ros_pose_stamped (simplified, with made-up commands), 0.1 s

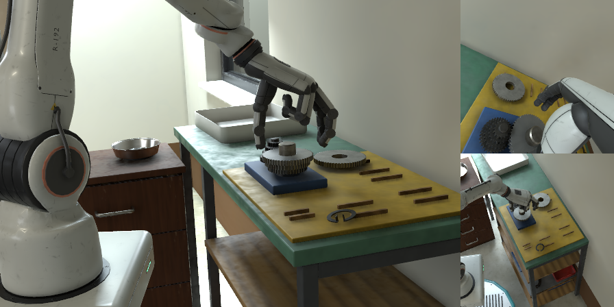R 458 397 102, 3 0 -100, 100 0 3, 109, tips 21 0 177, 34 130 179, 9 131 178, -15 60 81, -31 59 73. Camera 376 -821 399, -4 97 -26, 100 3 -5
pose: {position: {x: 0.4583, y: 0.3971, z: 0.1025}, orientation: {x: 0.706, y: 0.708, z: 0.011, w: 0.007}}
gripper: {position: 0.1094}
thumb: {thumb_x: 0.0214, thumb_y: 0.0000, thumb_z: 0.1769}
index: {index_x: 0.0342, index_y: 0.1303, index_z: 0.1788}
middle: {middle_x: 0.0086, middle_y: 0.1310, middle_z: 0.1782}
ring: {ring_x: -0.0147, ring_y: 0.0603, ring_z: 0.0805}
little: {little_x: -0.0312, little_y: 0.0588, little_z: 0.0731}

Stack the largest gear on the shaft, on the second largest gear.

pose: {position: {x: 0.4879, y: 0.4263, z: 0.1126}, orientation: {x: 0.715, y: 0.699, z: 0.008, w: 0.004}}
gripper: {position: 0.1313}
thumb: {thumb_x: 0.0214, thumb_y: -0.0100, thumb_z: 0.1769}
index: {index_x: 0.0342, index_y: 0.1415, index_z: 0.1787}
middle: {middle_x: 0.0086, middle_y: 0.1423, middle_z: 0.1782}
ring: {ring_x: -0.0147, ring_y: 0.0573, ring_z: 0.0895}
little: {little_x: -0.0312, little_y: 0.0578, little_z: 0.0791}
